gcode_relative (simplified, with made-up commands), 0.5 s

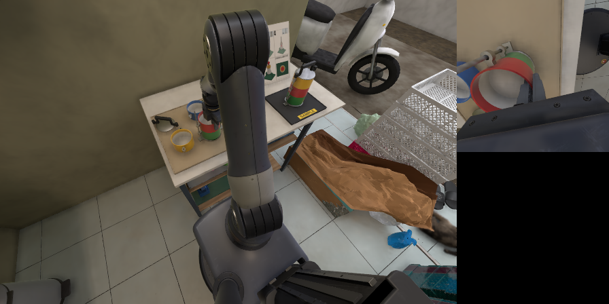R 487 -101 108, 0 0 -100, -99 -14 0, 4. Base. Camera 1 118 718, 46 -27 -84, -51 -86 0

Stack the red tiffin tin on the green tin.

G91 G1 X0.3 Y-0.8 Z0.2 A0.0 B0.0 C0.0 S25.9
